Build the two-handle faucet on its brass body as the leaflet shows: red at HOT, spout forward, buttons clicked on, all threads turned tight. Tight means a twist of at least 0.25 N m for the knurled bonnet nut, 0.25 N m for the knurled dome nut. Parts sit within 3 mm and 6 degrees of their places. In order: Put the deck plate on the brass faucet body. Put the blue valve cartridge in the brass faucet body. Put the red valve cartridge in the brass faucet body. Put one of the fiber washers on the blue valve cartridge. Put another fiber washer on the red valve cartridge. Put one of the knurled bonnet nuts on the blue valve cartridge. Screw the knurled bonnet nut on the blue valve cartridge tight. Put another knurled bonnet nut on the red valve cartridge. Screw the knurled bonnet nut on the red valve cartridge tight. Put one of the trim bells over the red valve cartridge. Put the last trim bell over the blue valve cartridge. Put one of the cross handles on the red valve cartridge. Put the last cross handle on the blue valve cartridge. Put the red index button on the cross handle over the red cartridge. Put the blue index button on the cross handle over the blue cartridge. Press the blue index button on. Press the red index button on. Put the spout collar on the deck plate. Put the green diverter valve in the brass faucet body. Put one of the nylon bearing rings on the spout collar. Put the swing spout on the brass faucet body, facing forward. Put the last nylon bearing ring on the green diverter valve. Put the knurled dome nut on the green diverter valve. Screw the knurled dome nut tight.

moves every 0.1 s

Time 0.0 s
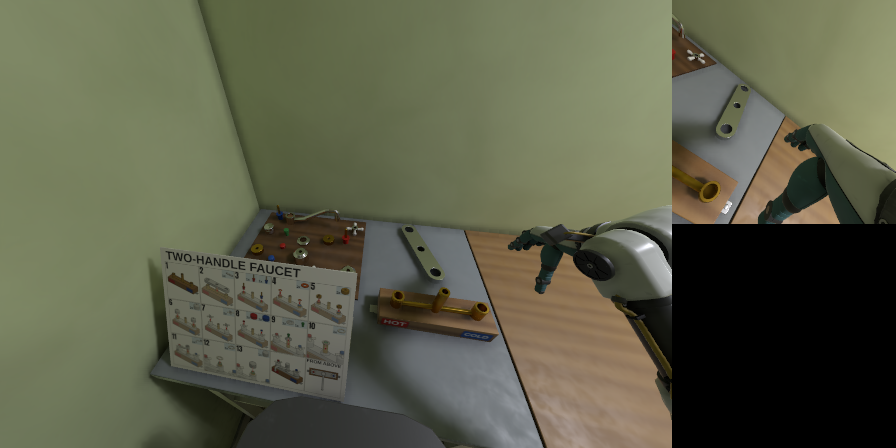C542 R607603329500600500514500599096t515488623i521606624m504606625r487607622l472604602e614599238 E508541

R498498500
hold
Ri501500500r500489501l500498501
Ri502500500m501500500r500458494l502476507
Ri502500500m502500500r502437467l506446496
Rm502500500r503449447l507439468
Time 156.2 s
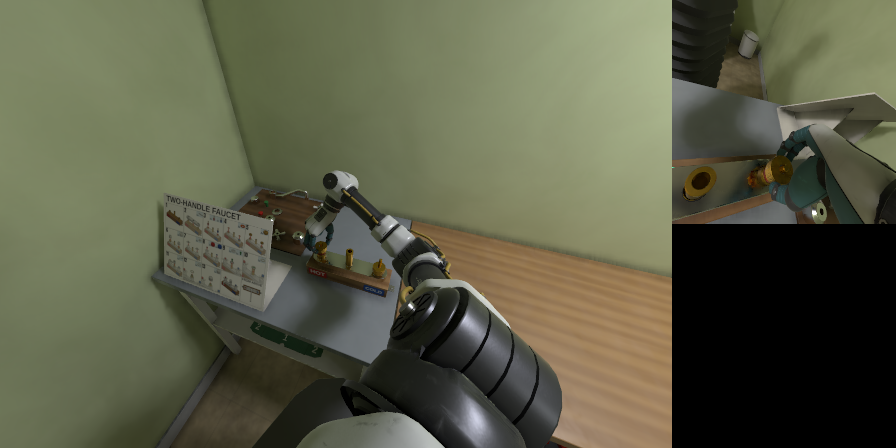C542 R487643379500600500418500443034t515522624i524571625m506571625r490543556l478541551e547604329 E452542

R500509498
R500507499
R500505499
R500502499
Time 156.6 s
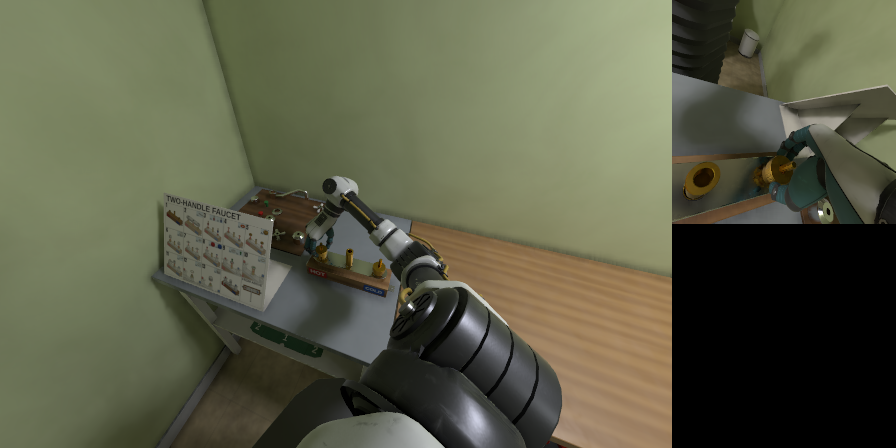C542 R487647379500600500418500443034t515522624i524571625m506571625r490543556l478541551e546605328 E452542

hold
hold
R499499498500507500500t501515497i499493499m500493498
R499499498500515500500t502519496i498491498m500491497
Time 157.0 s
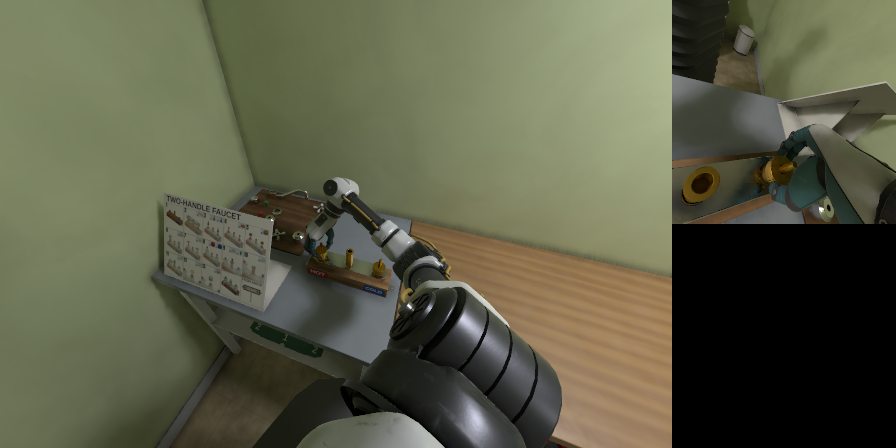C542 R487647379500600500414500449034t514522624i524571625m506570625r490543556l478541551e548605328 E452542

R500499499500525500500t502520495m500491497
R500499499500534500500
R500499499500539500500
R500499499501539501500t502518496
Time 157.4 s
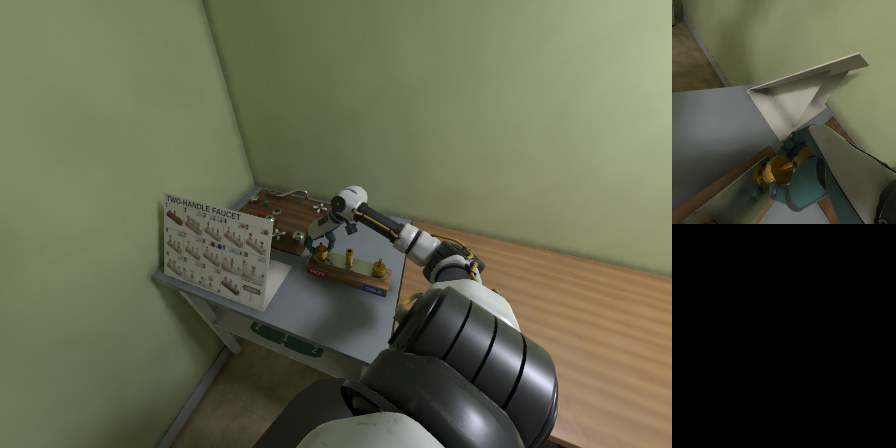C542 R487647379501600500400501497033t514522624i523571625m506571625r490543556l478541551e563601324 E452542

R500499499501539501500
R499499499500539500500
R499499499500538500500
R499499499501540500500
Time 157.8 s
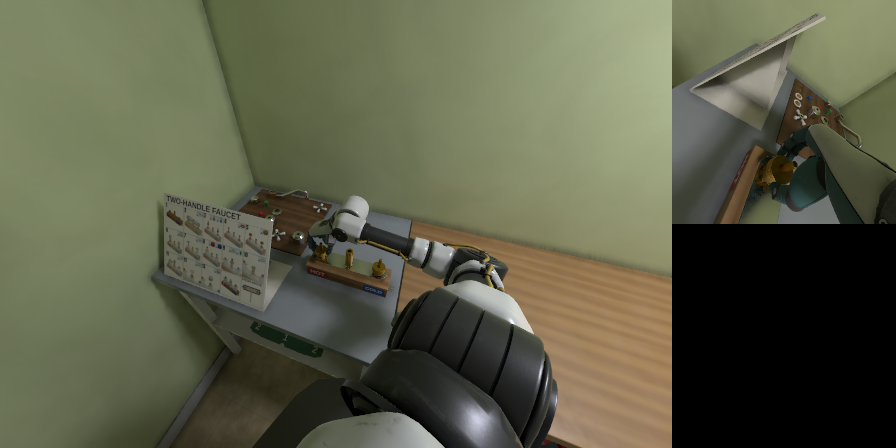C542 R487647379500600500415500552033t514523624i523571625m506571625r490543556l478541551e571599318 E452542

R499499499501543500500t503517496i499492498m500492497
R499499499500545500500
R499499499500547500500
R499498499501545500500
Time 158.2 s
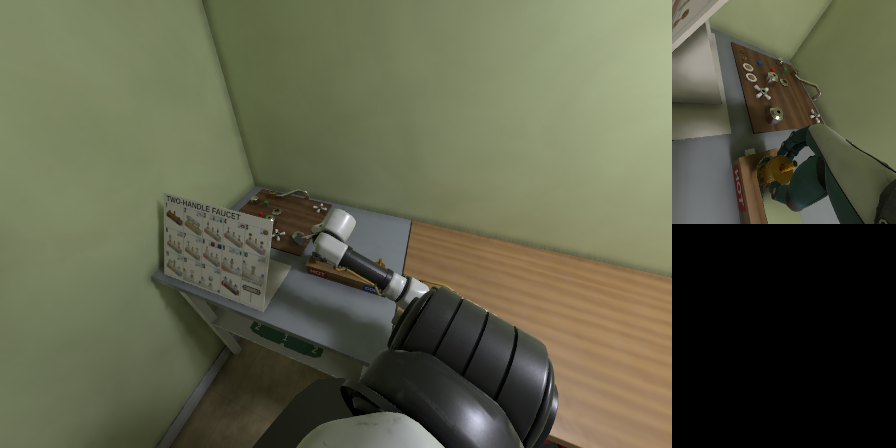C542 R487647379499600500467500594034t515523624i523571625m506571625r490543556l478541551e558619307 E452542

R499499499500540499500t502514497i499493499m500493498
R499499499500530499500t501505499i500497499m500497499
R499498499500520499500t500499500i500501500m500501500
R500498499500505499500t500497500i500503500m500503500
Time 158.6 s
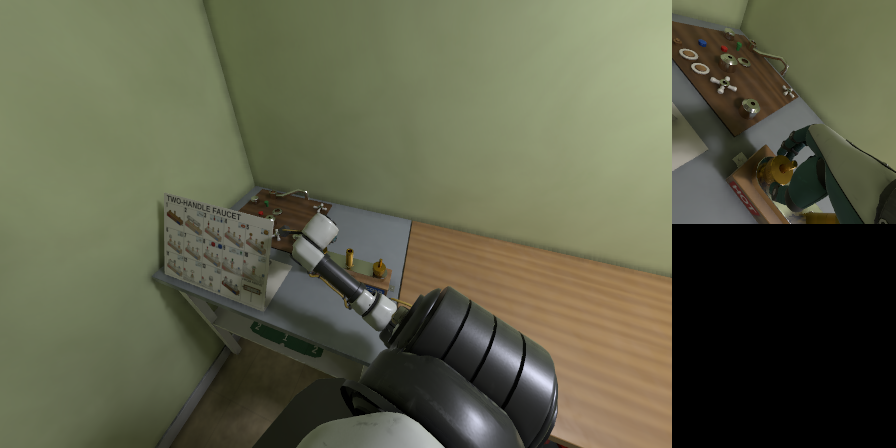C542 R487647379499600500505500600036t514521624i524573625m506572625r490543556l478541551e539629300 E452542

R500498499500489499500t501495500i500505500m500505500
R500498499500474499500t501494500i500506500m500506500r500500503l501498502
R500499499500463500500t500496500i500503500m500504500r500498506l501498505
R500499499500455500500r500499504l500499504
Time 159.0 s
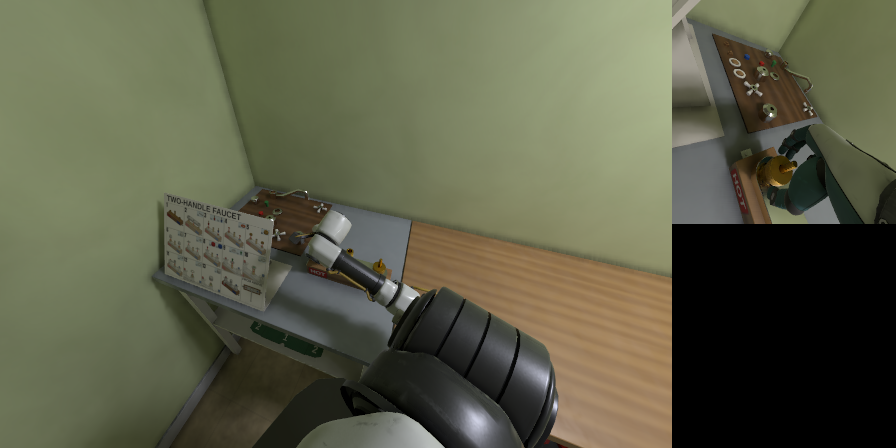C542 R487647379500600500463500593047t515516624i523578625m506578625r490542560l479539554e553623305 E452542

R499498498500451500500r500497504l500500503
R499498498500453500500r500498504l500500502
R498498499499458500500
R498498500499461500500l501500502
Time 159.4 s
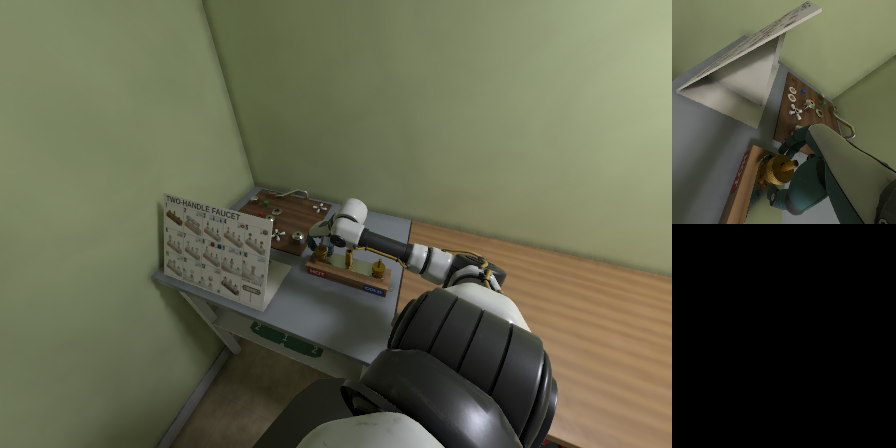C542 R487647378501600500413501549048t515515624i523578625m506578625r490540565l478539557e571602317 E452542

R498498500500462501500r500501502
R499498500500462501500l500500502
R500498500500462500500l500500502
R499498500500460500500
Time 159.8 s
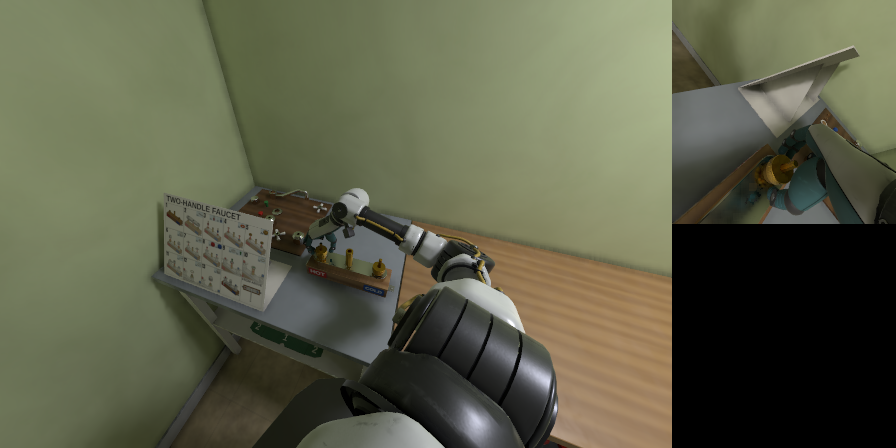C542 R487647379501600501400501494048t515515624i523578625m506578625r490540566l478539559e566599323 E452542

R499498499500457500500t500505500i500496500m500495500
R498498499500456500500
R499498499500459499500t500505500i500496500m500495500
R499498498500467499500t500504500i500496500m500495500
